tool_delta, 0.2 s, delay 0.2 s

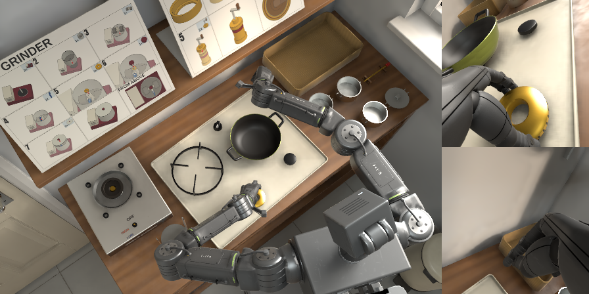R 108 1357 829, -27 92 30, 42 -17 89, 0, tips 8 45 99, 16 34 102, 5 37 56, -8 34 50, -17 34 45. L 119 1611 460, 19 98 -4, -22 0 -97, 71, tips 12 1 104, 20 -83 105, 5 -84 105, -9 -34 53, -18 -33 48. Base. Camera 1629, -1 92 38, 100 1 0

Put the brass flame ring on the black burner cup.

R500500500t507505498i500502500m500500500r500500500l500500500 L499502457501500493485t501473499i499515502m500514500r500500497l500500498 B500500500
